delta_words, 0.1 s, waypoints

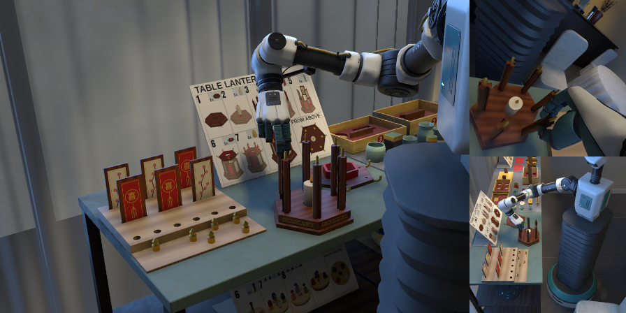R 90 447 1212, 3 100 0, 2 0 -100, 14, tips 15 31 124, 24 59 126, 6 60 125, -9 41 61, -21 40 55. Base. Camera 611, -2 36 93, 100 5 0

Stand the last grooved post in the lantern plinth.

R down 9 close 13t501505500i499497499m500498499r500500500l500500500 B500500500
